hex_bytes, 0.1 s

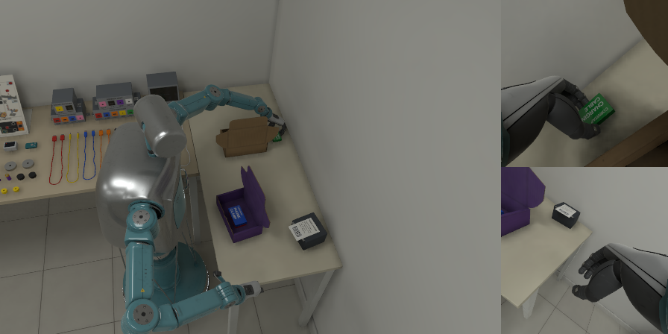R 77 1466 588, -7 98 20, 95 0 32, 26, tips 15 27 124, 21 67 125, 4 68 125. L 232 1571 1510, 1 100 -6, -97 -1 -23, 43, tips 15 -14 124, 21 -72 125, 4 -72 125. Base. Camera 2387, 5 78 63, 100 -6 0

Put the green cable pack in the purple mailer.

800800800800800800BA98008008008008008008008008008018007F5800800800B5C800800800800800800800800800800800800
